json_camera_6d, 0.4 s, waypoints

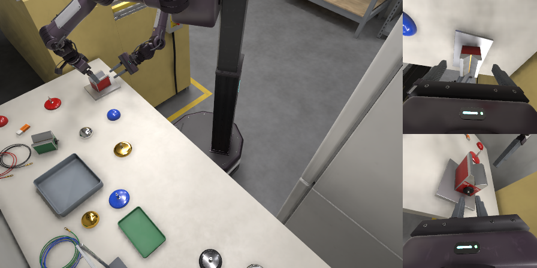R -461 -319 1458, -85 52 11, -53 -80 -29, 25. L -546 -285 1351, 19 39 90, -76 -52 39, 110. Base. Camera 1028, 1 -60 -80
{"right": {"position": [-0.461, -0.319, 1.458], "rotation": [0.066, 0.302, -0.951, -0.530, -0.797, -0.290], "gripper": 0.025}, "left": {"position": [-0.546, -0.285, 1.351], "rotation": [-0.621, 0.758, -0.200, -0.761, -0.521, 0.386], "gripper": 0.110}, "base": [0.000, 0.000, 0.000]}

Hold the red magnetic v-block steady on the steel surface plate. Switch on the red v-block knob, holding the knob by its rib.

{"right": {"position": [-0.463, -0.318, 1.458], "rotation": [0.065, 0.302, -0.951, -0.531, -0.797, -0.289], "gripper": 0.025}, "left": {"position": [-0.546, -0.285, 1.351], "rotation": [-0.621, 0.758, -0.199, -0.761, -0.522, 0.386], "gripper": 0.110}, "base": [0.000, 0.000, 0.000]}
